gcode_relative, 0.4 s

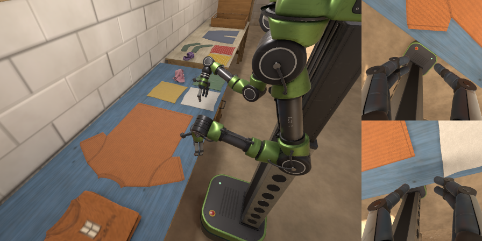R 404 -307 982, 0 1 -100, -18 -98 -1, 50, tips 0 -34 146, 12 33 147, -12 33 147. L 300 149 983, 1 1 -100, 50 -87 0, 50, tips 0 34 145, 12 -33 146, -12 -33 146. Base. Camera 135 744 1725, 29 -69 -67, -93 -37 -2

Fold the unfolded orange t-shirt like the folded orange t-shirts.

T1 G91 G1 X2.5 Y1.8 Z-0.5 A0.0 B0.0 C0.0 S50.1
T2 G91 G1 X2.5 Y1.8 Z-1.0
M100 (base) 61.5 43.6 -0.5
